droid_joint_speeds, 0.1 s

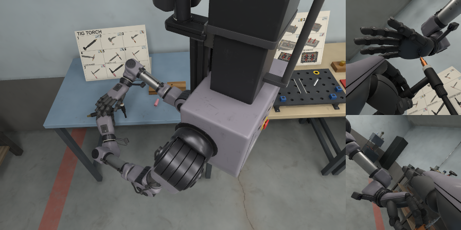R joints 35 -11 81 56 -99 -66, 560 19 971, 0 47 -88, 0 88 47, 29, tips 56 104 75, 30 143 97, 5 153 102, -20 145 98, -44 122 85. L joints 21 0 61 129 -56 -113, 618 15 939, 62 -77 -17, -21 5 -98, 14, tips 15 -31 124, 22 -60 125, 5 -60 125, -12 -60 122, -30 -55 109. Torso joints 476. Base. Camera -118 420 1803, 40 -49 -78, -83 -56 -7

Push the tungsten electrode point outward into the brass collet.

[0.01, 0.01, -0.05, 0.00, 0.02, -0.04, 0.69, 0.000, 0.000, 0.000, 0.000, 0.000, 0.000, 0.000, 0.000, 0.000, 0.000, 0.000, 0.000, 0.000, 0.000, 0.000, 0.04, 0.00, -0.09, 0.03, -0.03, -0.04, 1.00, 0.000, 0.000, 0.000, 0.000, 0.000, 0.000, 0.000, 0.000, 0.000, 0.000, 0.000, 0.000, 0.000, 0.000, 0.000, -0.006, 0.000, 0.000, 0.00]
